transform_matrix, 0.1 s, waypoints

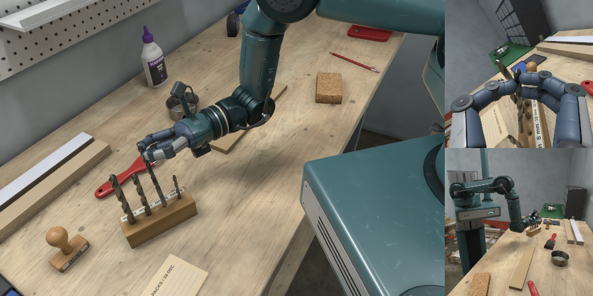R 301 395 139, -37 93 0, 84 33 -43, 2, tips 0 -9 107, 10 7 108, -10 7 109. Camera -100 314 494, 73 -10 -68, -20 -98 -8
matrix: 0.404 0.837 -0.369 0.301 0.157 0.334 0.930 0.395 0.901 -0.433 0.003 0.139; gripper: 0.002; thumb: 0.000 -0.009 0.107; index: 0.010 0.007 0.108; middle: -0.010 0.007 0.109

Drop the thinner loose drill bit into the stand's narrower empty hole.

matrix: 0.400 0.839 -0.368 0.301 0.156 0.334 0.930 0.394 0.903 -0.430 0.003 0.137; gripper: 0.000; thumb: 0.000 0.001 0.101; index: 0.010 0.000 0.104; middle: -0.010 -0.001 0.104
